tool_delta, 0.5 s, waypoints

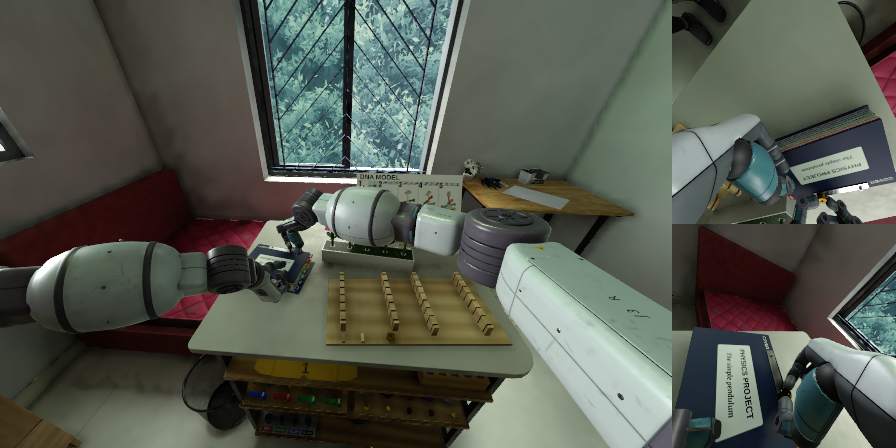R -157 520 649, 0 100 0, -59 0 81, 3, tips 24 42 132, 27 76 134, 9 54 92. L -168 497 522, 25 25 94, -19 -94 30, 0, tips 22 -43 153, 24 -72 155, 9 -54 93. Base. Head 0 32. Camera 573, 0 53 85, 100 0 0

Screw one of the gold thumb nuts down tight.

R501498502500500599497t502516494i503484493m500499492 L503493502500500500507t500500500i498484502m500500500 E500501
